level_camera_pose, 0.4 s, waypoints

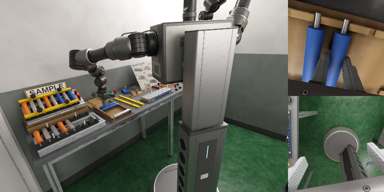R 430 103 1118, 0 100 0, 92 0 -40, 110. L -351 493 1057, 0 100 0, -69 0 73, 24. Base. Camera 525, -3 38 93, 100 7 0
R608526529500600500592500460110 L412623514500600500431500573024 B500500500

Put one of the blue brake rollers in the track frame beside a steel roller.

L412618514500600500431499572014
